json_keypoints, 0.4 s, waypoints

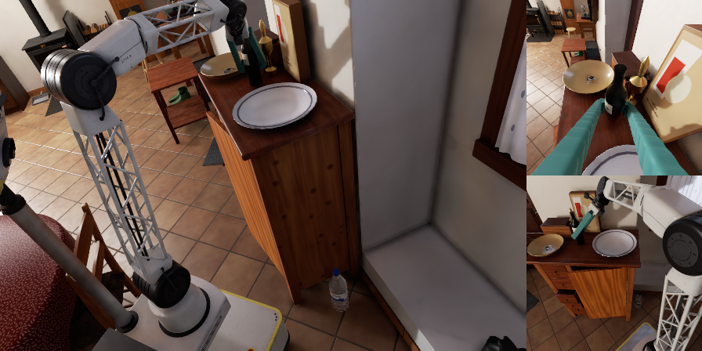R 914 -23 1206, 60 29 -75, 44 -90 0, 61. Camera -309 -806 1800, 62 45 -64, 42 -88 -21
{"arm": {"points": [842.5, -58.5, 1295.5, 896.6, 13.0, 1206.1, 931.9, -59.4, 1205.9]}}

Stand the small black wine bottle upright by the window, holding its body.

{"arm": {"points": [841.5, -59.0, 1342.6, 900.1, 3.9, 1253.5, 927.0, -51.1, 1253.3]}}
